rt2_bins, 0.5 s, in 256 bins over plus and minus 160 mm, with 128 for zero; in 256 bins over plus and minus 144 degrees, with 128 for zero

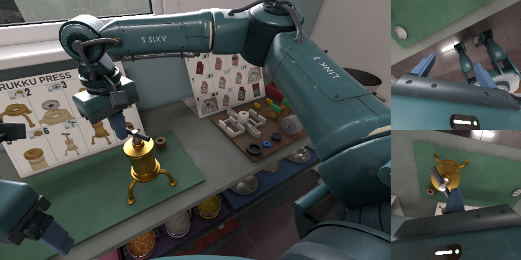R 469 -40 224, 0 0 -100, -39 92 0, 0. L 297 120 225, 0 0 -100, -61 -80 0, 92. Base. Camera 103 -41 513, 66 -36 -66, -48 -88 0

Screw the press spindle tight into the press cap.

0 131 127 128 128 128 128 255 128 128 128 128 128 128 42 128 128 128
